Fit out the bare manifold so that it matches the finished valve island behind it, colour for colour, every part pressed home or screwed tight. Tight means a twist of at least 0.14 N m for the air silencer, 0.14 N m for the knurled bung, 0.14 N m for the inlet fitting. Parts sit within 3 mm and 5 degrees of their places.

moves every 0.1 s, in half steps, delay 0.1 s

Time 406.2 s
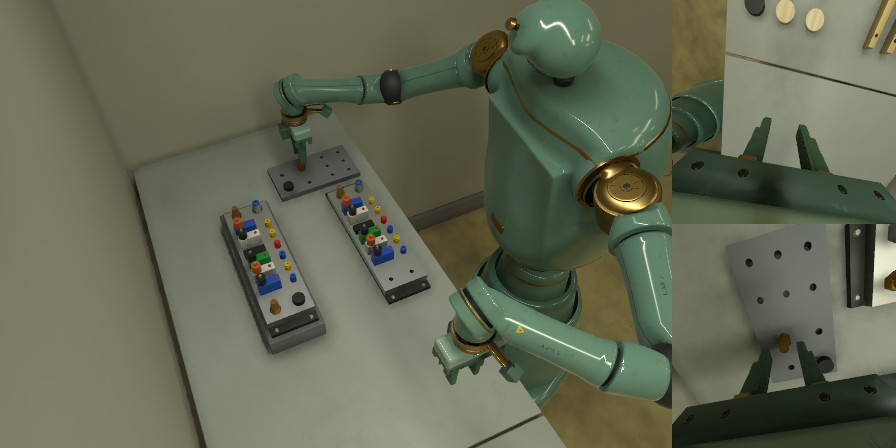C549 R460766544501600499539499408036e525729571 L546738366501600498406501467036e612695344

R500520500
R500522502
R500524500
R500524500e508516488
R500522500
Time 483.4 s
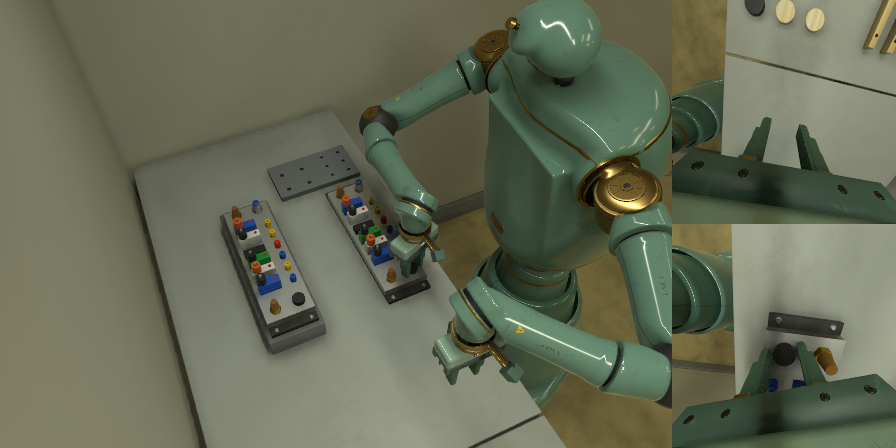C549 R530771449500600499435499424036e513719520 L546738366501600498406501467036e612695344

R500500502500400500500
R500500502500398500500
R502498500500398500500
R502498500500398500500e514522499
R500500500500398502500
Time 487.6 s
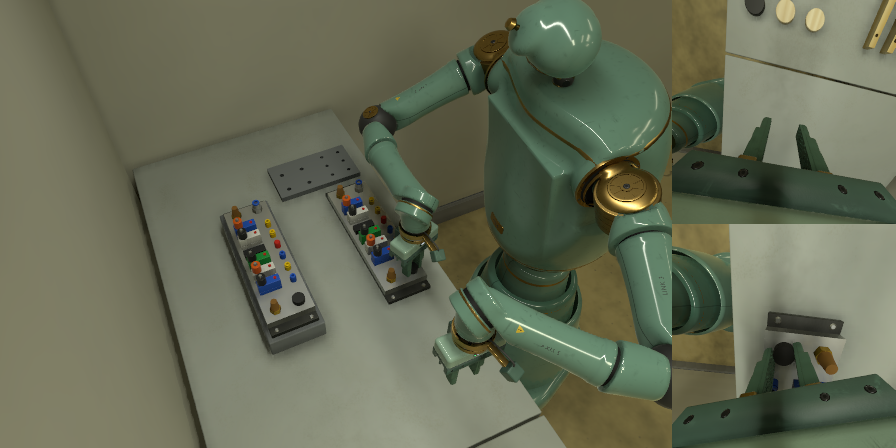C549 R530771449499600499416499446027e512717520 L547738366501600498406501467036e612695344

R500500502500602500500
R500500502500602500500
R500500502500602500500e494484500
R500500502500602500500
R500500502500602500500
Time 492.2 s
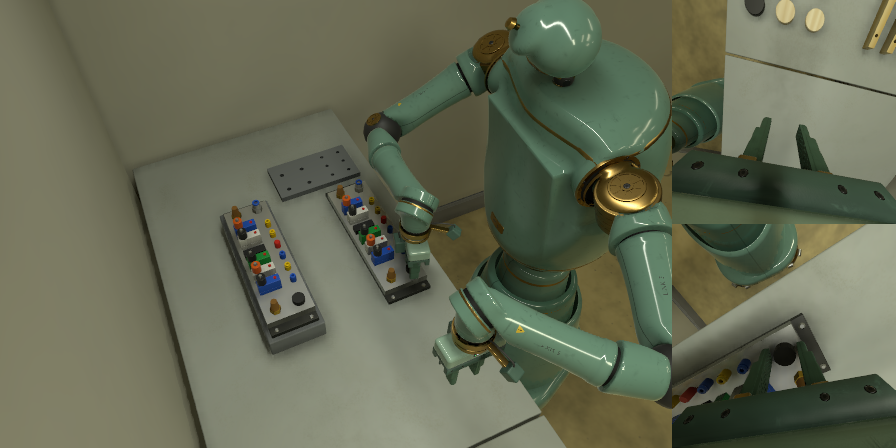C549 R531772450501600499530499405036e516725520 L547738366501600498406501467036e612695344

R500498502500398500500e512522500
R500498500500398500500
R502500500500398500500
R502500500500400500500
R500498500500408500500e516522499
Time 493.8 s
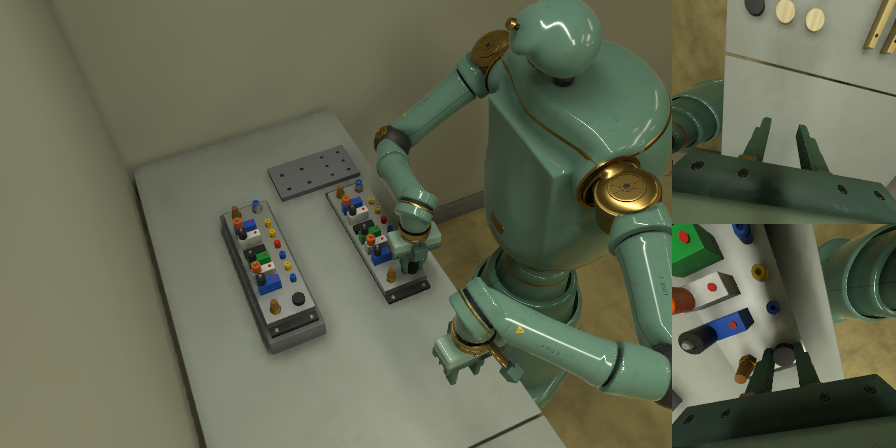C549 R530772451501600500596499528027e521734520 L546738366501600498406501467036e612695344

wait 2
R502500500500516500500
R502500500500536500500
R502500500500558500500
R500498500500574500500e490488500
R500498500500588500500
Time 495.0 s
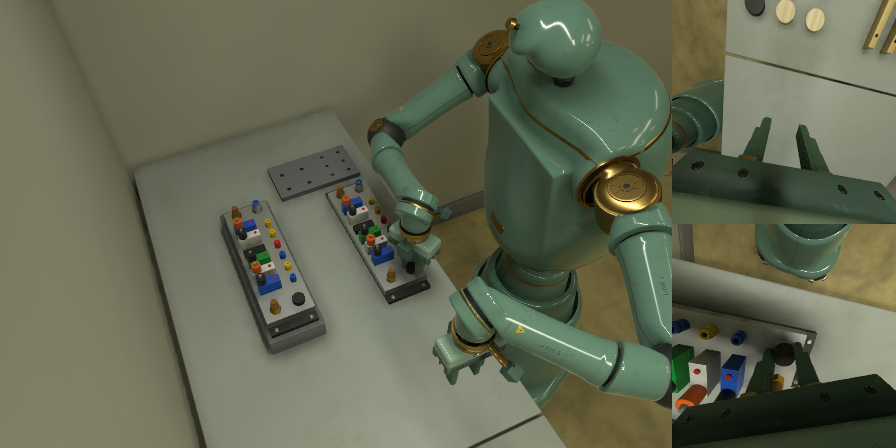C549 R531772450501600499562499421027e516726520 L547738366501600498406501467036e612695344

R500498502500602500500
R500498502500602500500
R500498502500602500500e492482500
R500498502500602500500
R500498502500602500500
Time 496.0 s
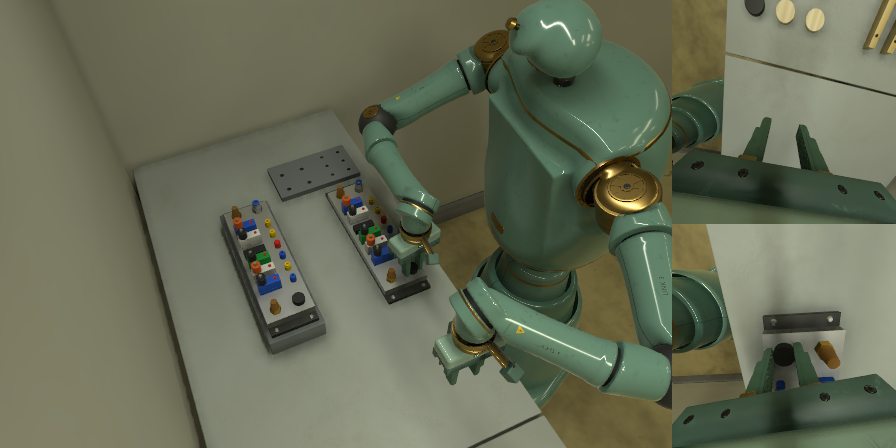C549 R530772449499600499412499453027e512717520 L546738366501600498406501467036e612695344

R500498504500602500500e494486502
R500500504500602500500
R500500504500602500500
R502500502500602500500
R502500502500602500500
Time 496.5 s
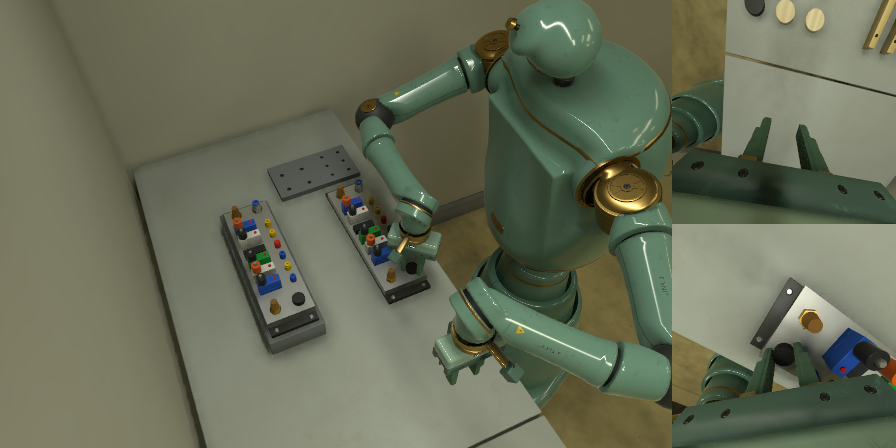C549 R529772449499600500414499551027e510711519 L547738366501600498406501467036e612695344

R502498504498602500500e496484500
R502498502500602500500
R504498502500600500500
R504498502500592500500
R504500502500582500500e496488498
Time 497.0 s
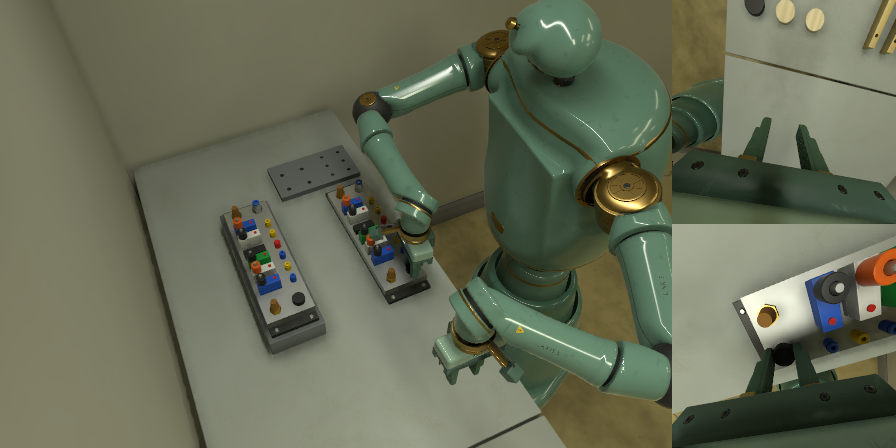C549 R529772450499600501480499598027e509707518 L546738366501600498406501467036e612695344

R504500502500566500500
R502500502500548500500
R502500502500526500500
hold
hold
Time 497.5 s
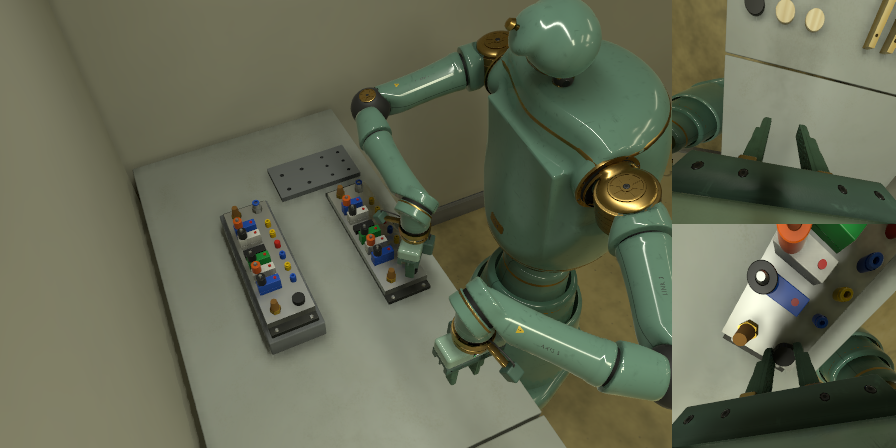C549 R529772450500600501532499595027e508704518 L546738366501600498406501467036e612695344

R502500502500498500514
R504500502500498500509
hold
hold
hold
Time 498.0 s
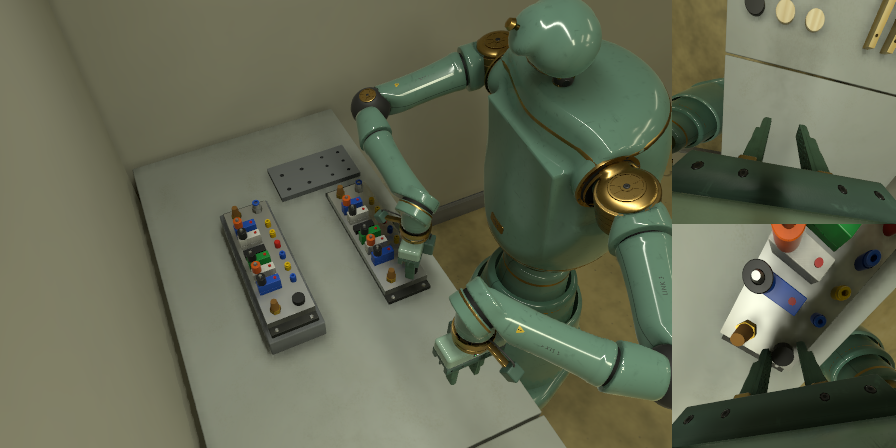C549 R529772451500600501532499595036e508704518 L546738366501600498406501467036e612695344

R500498500
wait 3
R500500500500484500500
R500500500500466500500
R500498500500444500500
R500498500500426500500
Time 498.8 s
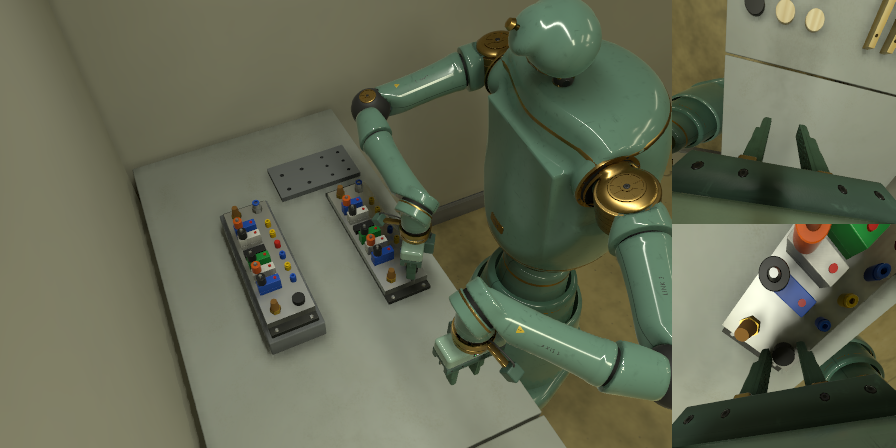C549 R529772450500600501509499600036e508705518 L546738366501600498406501467036e612695344

R500498502500412500500e504522506
R500500502500404500500
R500500500500400500500
R502500500500398500500
R502500500500398502500
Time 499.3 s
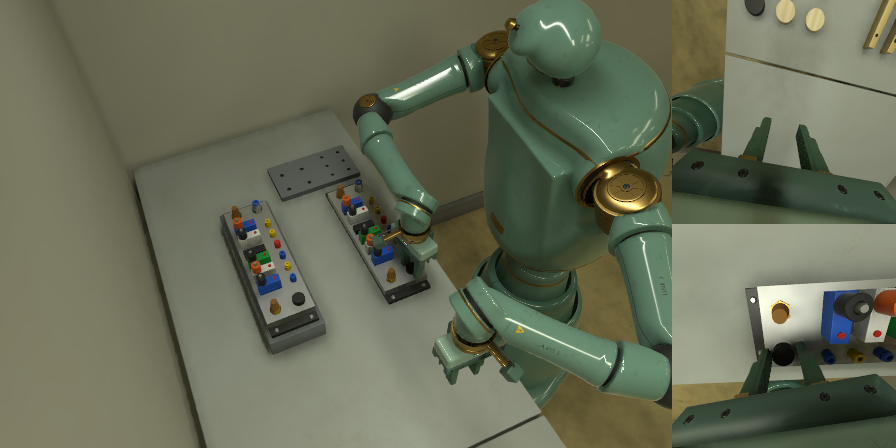C549 R529772450499600500430499572036e509710519 L546738366501600498406501467036e612695344

R502500500500398500500e508524504
R500498500500398500500
R500498500500398500500
R500500500500398502500
R500500500500398502500e508524502
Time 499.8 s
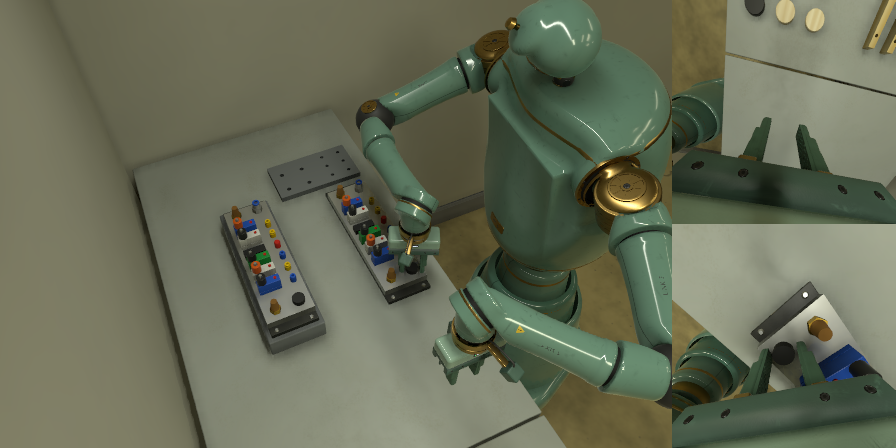C549 R529772449499600499401499488036e511715520 L546738366501600498406501467036e612695344

R500500502500398500500
R502500502500398500500
R502498500500398500500
R502498500500398502500e510522500
R500500500500398502500
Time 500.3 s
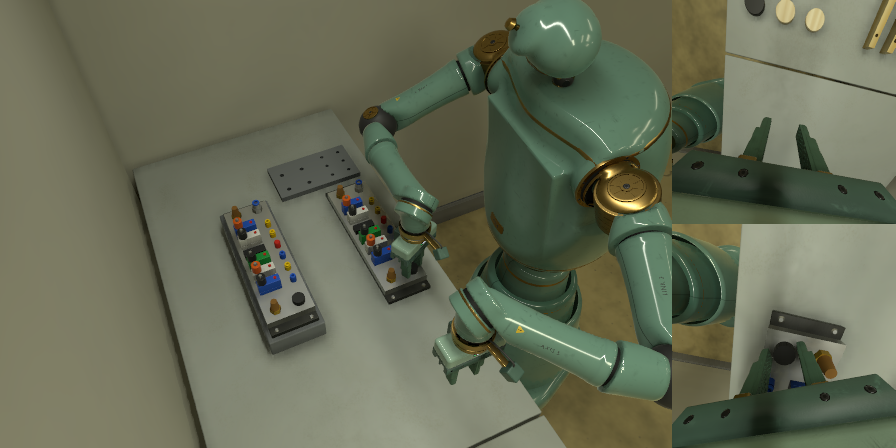C549 R530772449500600499450499413036e513720520 L546738366501600498406501467036e612695344

R500500500500400500500
R500498500500400500500
R502498500500398500500e512522500
R502500500500398500500
R502500500500398500500
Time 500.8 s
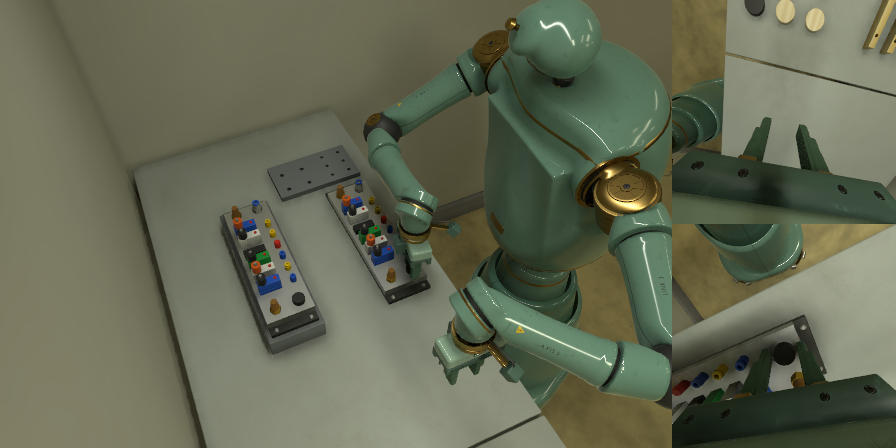C549 R531772450501600499539499408036e516726520 L546738366501600498406501467036e612695344

R500500502500400502500
R500500502500398502500e514522501
R500500500500398500500
R502500500500400500500
R500500500500406500500e514520499
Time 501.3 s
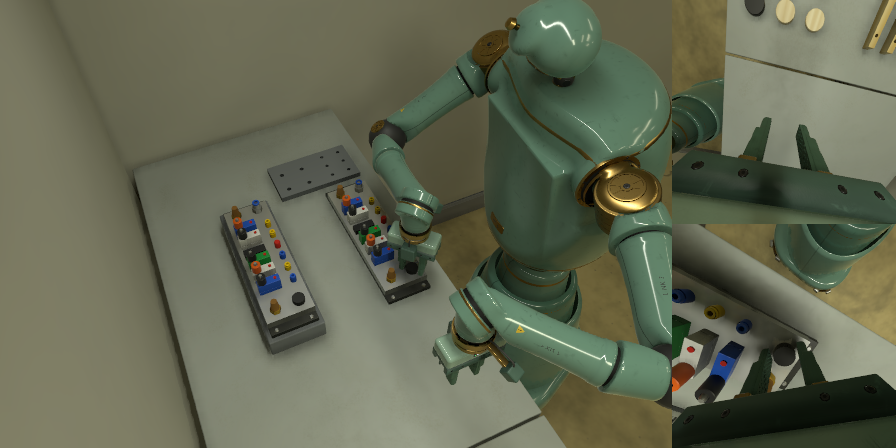C549 R530772450501600500594499467036e518729520 L547738366501600498406501467036e612695344

R502500500500416500500
R500500500500434500500
R500500500500454500500
R500498500500476500500
hold
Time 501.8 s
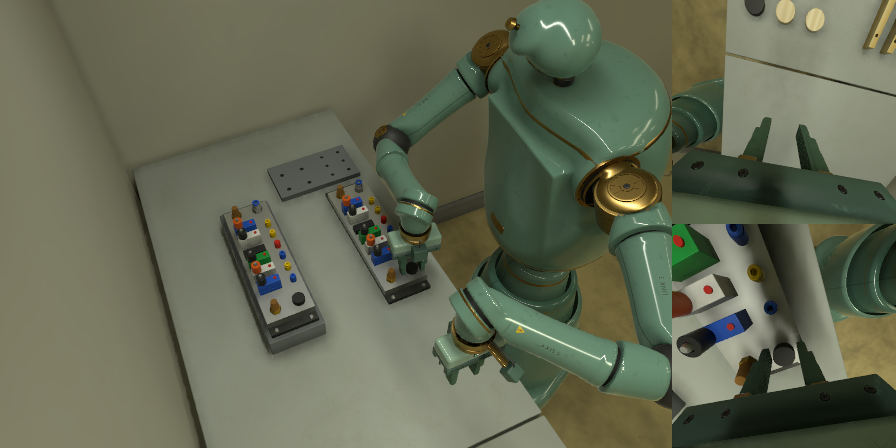C549 R530772451501600501596499527036e521733520 L546738366501600498406501467036e612695344

R500498500500498500500
hold
hold
R502500502500500500464
hold
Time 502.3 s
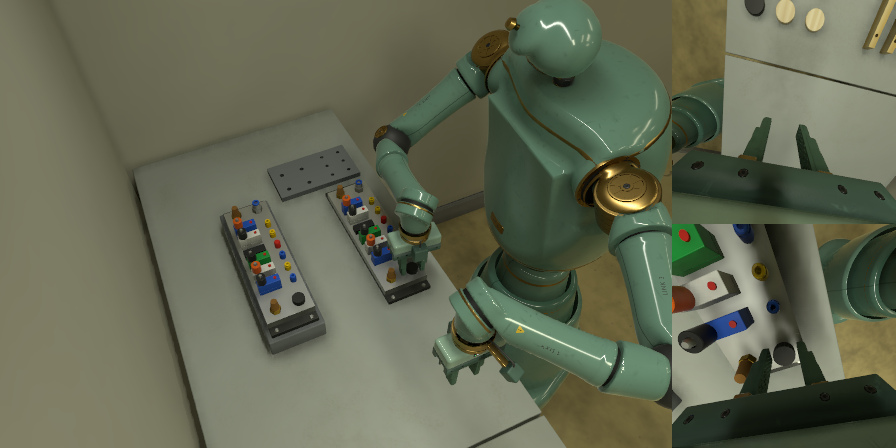C549 R530772451501600501596499528036e521733520 L546738366501600498406501467036e612695344

hold
hold
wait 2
R500500502500518500500
R500500502500536500500e498498502
R500500502500556500500
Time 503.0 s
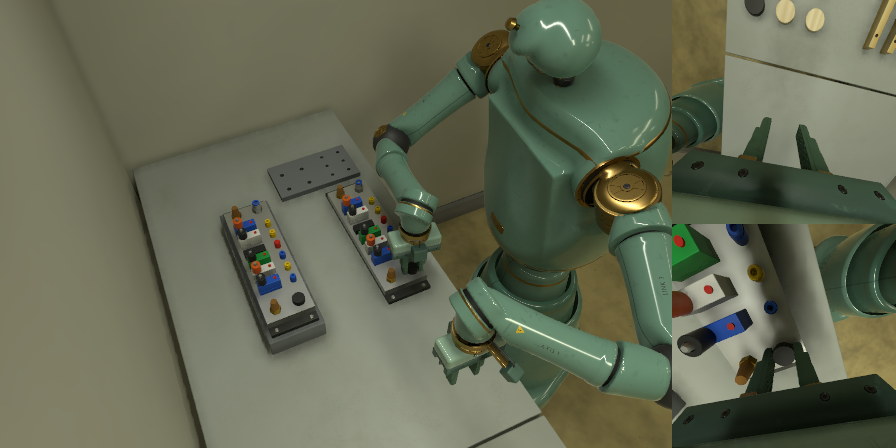C549 R530772451501600501598499521027e521733520 L547738366501600498406501467036e612695344

R500500502500572500500
R500500502500586500500
R502500502500596500500e490486502
R502500502500598500500
R500502502500600500500
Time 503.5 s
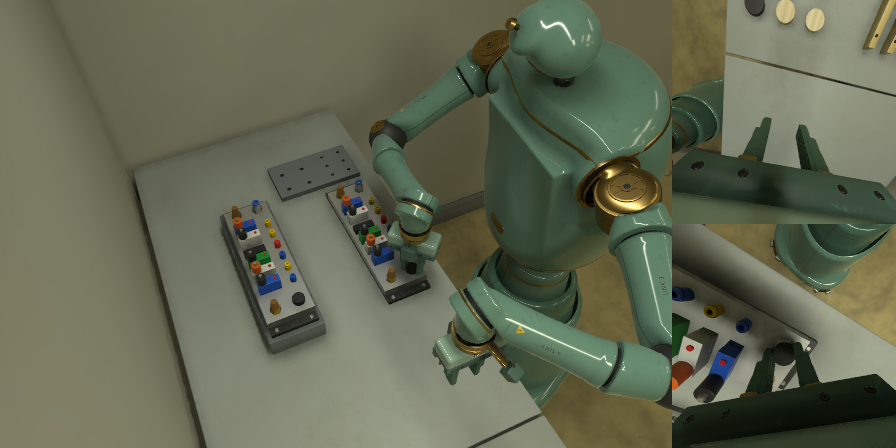C549 R531772450501600500582499443027e518729520 L546738366501600498406501467036e612695344

R502502502500600500500
R502502500500600500500e492484500
R502502502500600500500
R500500502500602500500
R500500502500600500500e490484500
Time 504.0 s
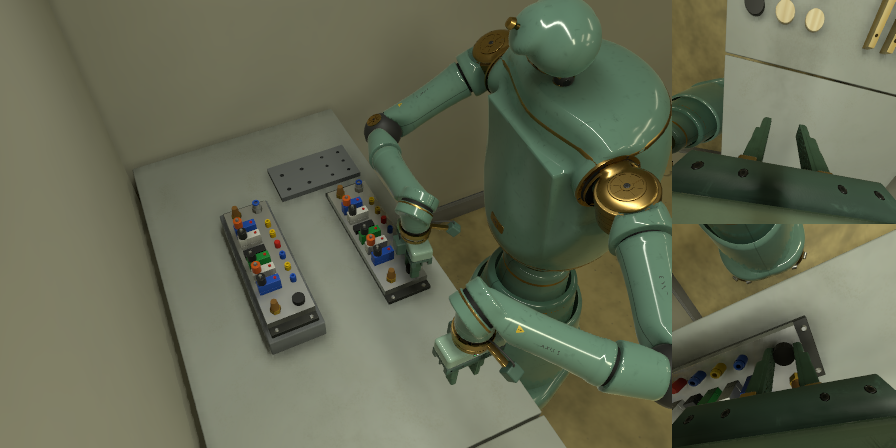C549 R531772449501600499507499400027e515723520 L547738366501600498406501467036e612695344

R500500502500600500500
R500500502500600500500
R502500502500600500500e492482500
R500500502500600500500
R500500502500600500500
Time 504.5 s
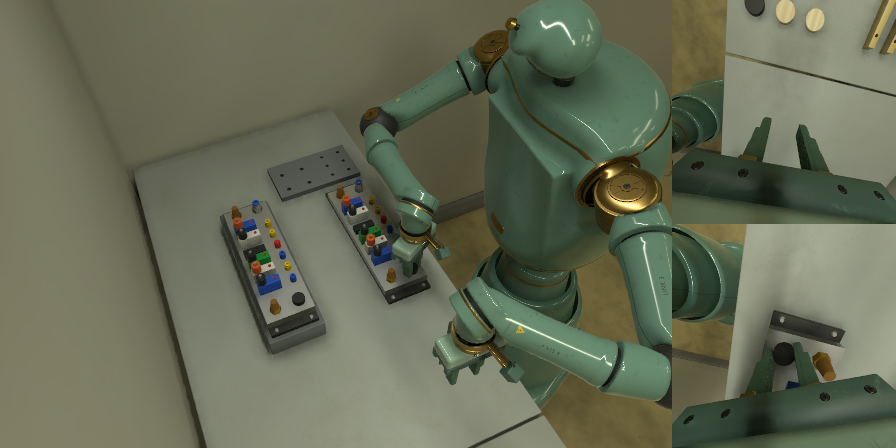C549 R530772449499600499426499433027e513719520 L546738366501600498406501467036e612695344

R500500502500598500500e494484500
R502500502500598500500
R502500502500592500500
R502500502500582500500
R502502502500564500500
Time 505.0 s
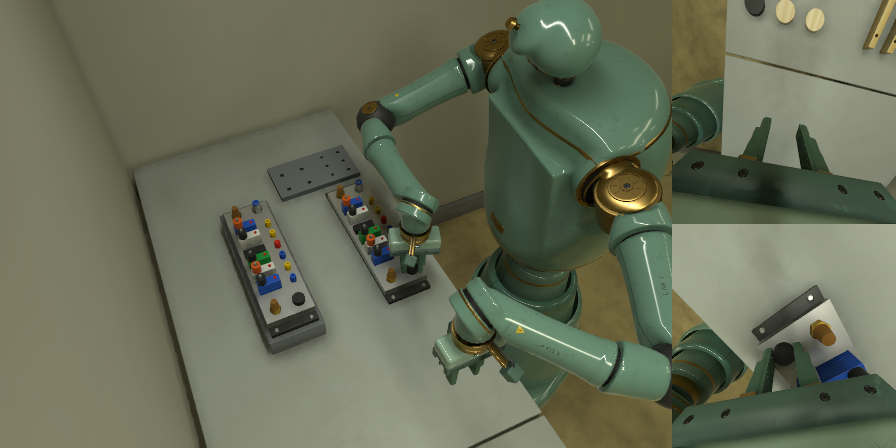C549 R529772449498600500401499511027e511714520 L546738366501600498406501467036e612695344

R502502502500546500500
R502502502500534500500e500502500
R502500502500528500500
R502502502500524500500
R500502502500524500500
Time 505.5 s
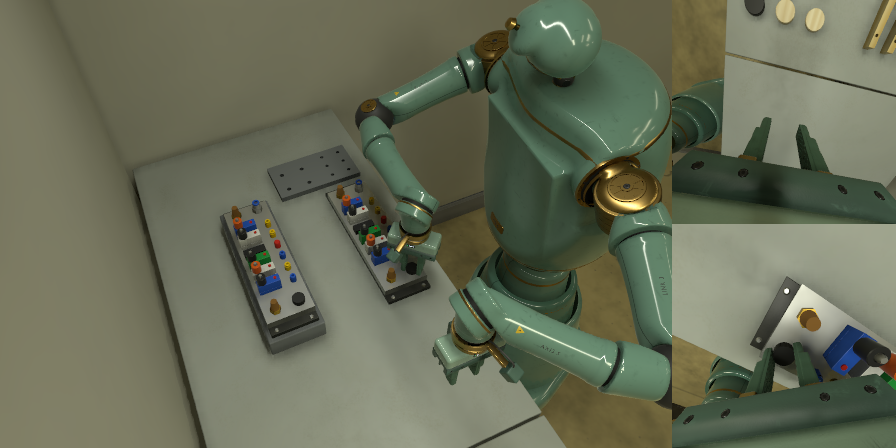C549 R529772449499600500409499541027e510713519 L546738366501600498406501467036e612695344

R500502502500524500500
R500502502500522500500
R500502502500514500500
hold
hold
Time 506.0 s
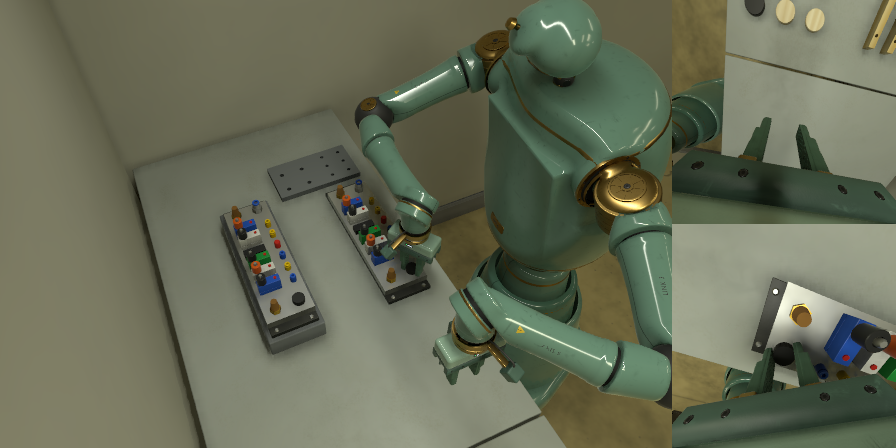C549 R529772449499600500417499555027e510712519 L547738366501600498406501467036e612695344

R500500504500508500500
R500500504500516500500
R500500504500520500500
R500500504500518500500
R500500502500512500500
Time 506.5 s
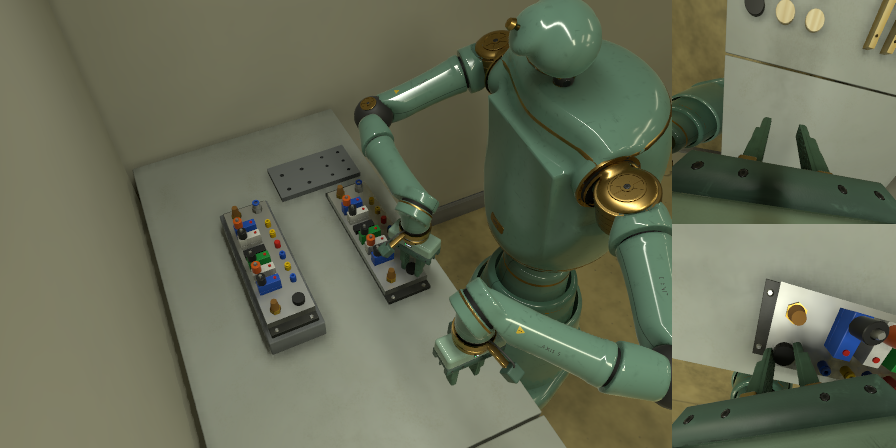C549 R529772449499600500424499565027e510711519 L547738366501600498406501467036e612695344

hold
hold
hold
R500500504500508500500
R500502504500514500500
R502502504500518500500
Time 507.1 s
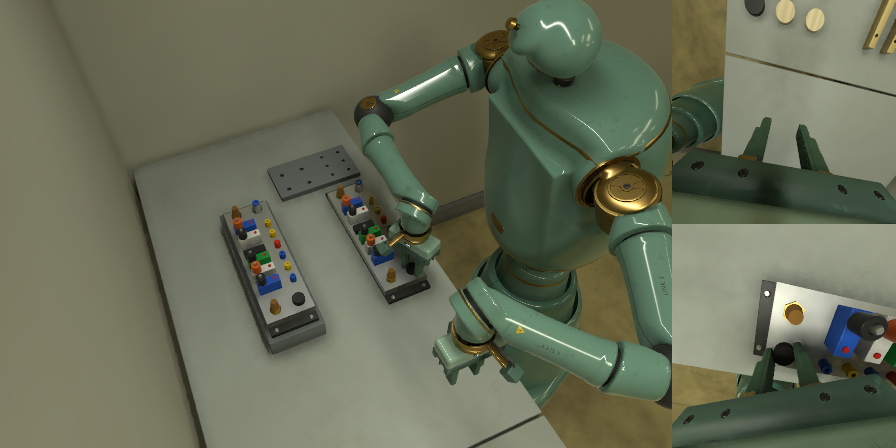C549 R529772449499600500426499568027e510711519 L546738366501600498406501467036e612695344

R502502504500516500500
R502500504500512500500
hold
hold
R500502502500508500500
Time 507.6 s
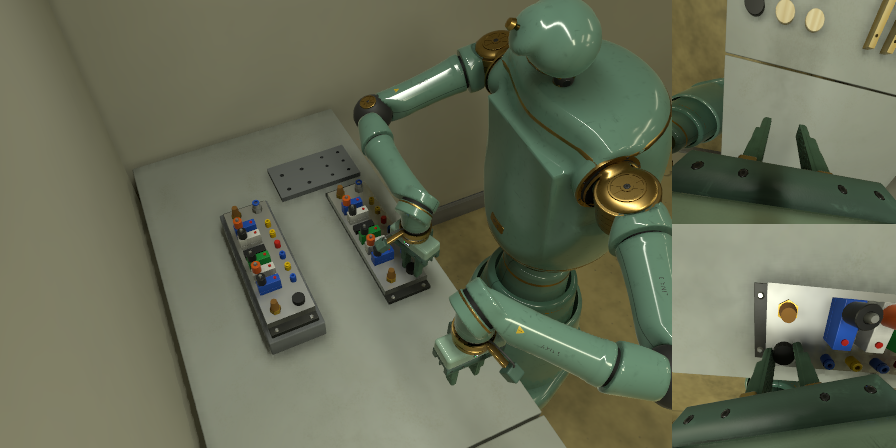C549 R529772450499600500434499575027e509710519 L546738366501600498406501467036e612695344

R500502502500514500500
R500500502500518500500
R500500502502518500500
hold
hold
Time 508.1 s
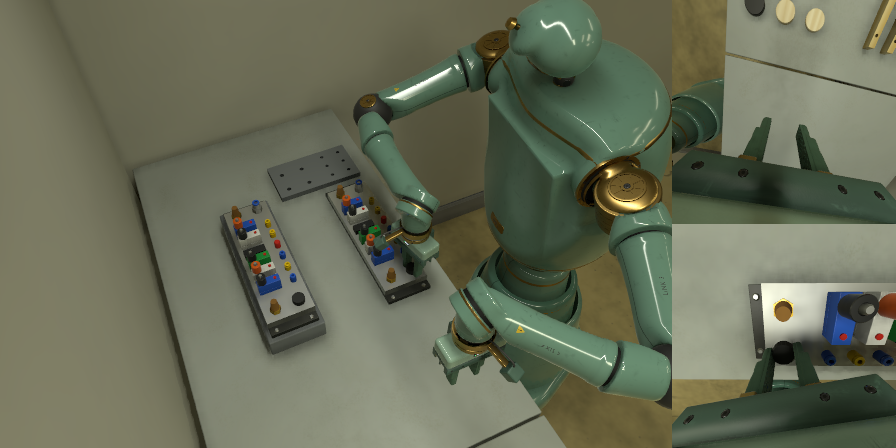C549 R529772450499600501442499582027e509709519 L547738366501600498406501467036e612695344

hold
R498500502500504502515
hold
hold
hold
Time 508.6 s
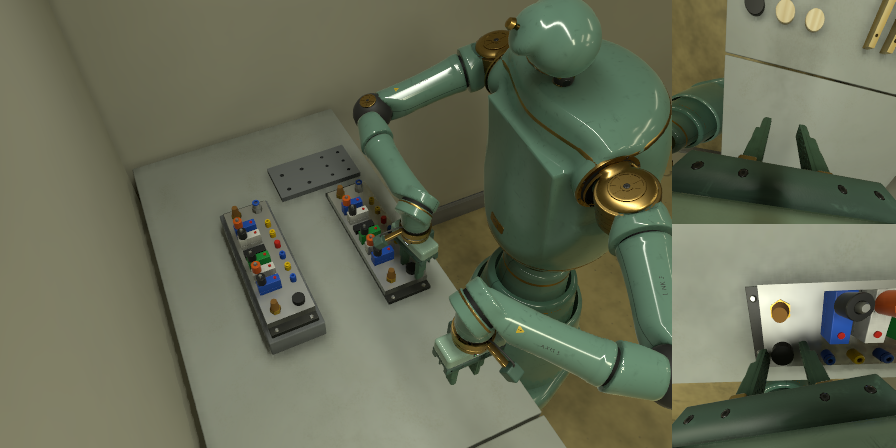C549 R529772450498600501444499583042e509709519 L546738366501600498406501467036e612695344

R502500500500500500500
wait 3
R500492500
R502484500
R502470500e496486500
R502460498
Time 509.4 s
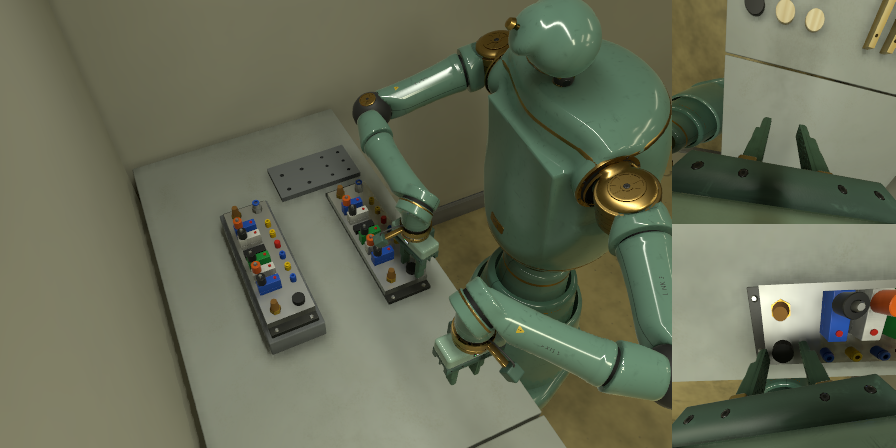C549 R529769450498600501444499583042e509707519 L546738366501600498406501467036e612695344

R500448498
R498438500
R494426512
R489424528500502500500
R480440553500504500500e486458555
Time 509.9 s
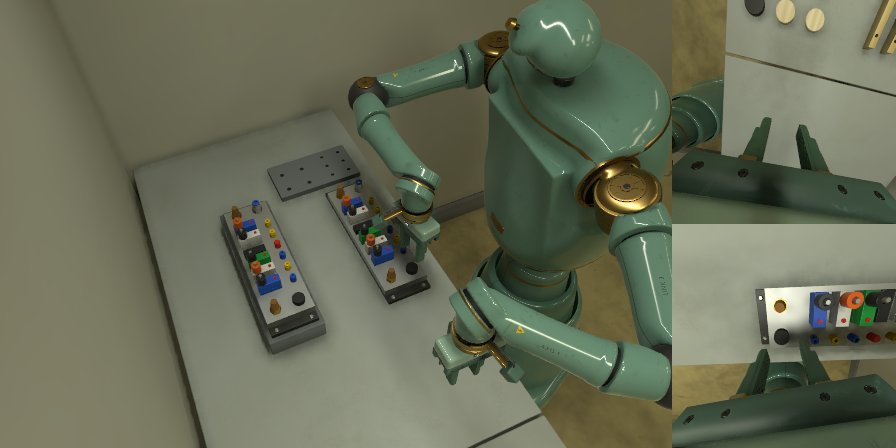C549 R528752452498600500444499583042e506694521 L546738366501600498406501467036e612695344

R469458577500506498500e487474582
R464472589500506498500e492484594
R462480591502506500500e498486596
R462484591502506500500e504490598
R462486591502506500500e510494598
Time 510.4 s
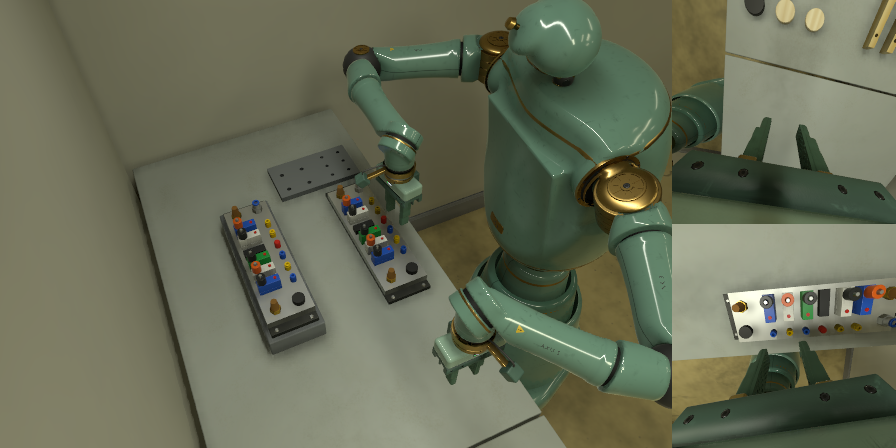C549 R519745474498600500448499586042e504690545 L547738366501600498406501467036e612695344

R460486594
R460484596502504500500
R460484594502506500500
R460484592502506500500
R458484592502506500500
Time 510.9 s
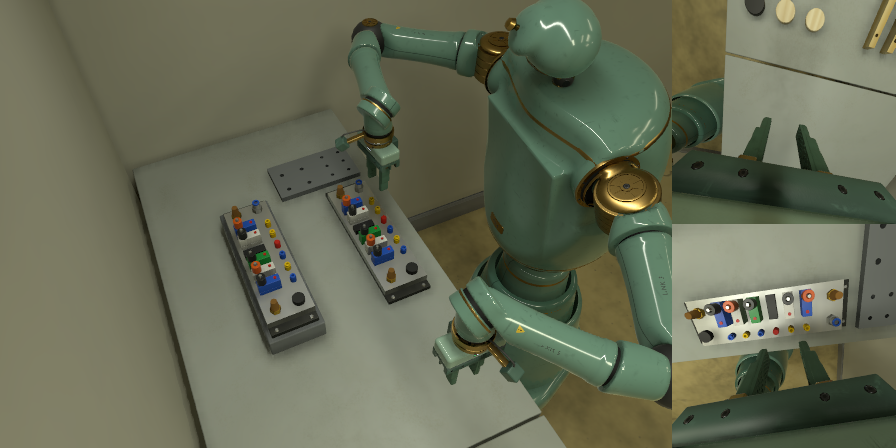C549 R508740498498600500452499588042e511688570 L547738366501600498406501467036e612695344

R458484594502506498500
R460486594500506498500
R462486593500506500500
R464488591
R462488589502504500500
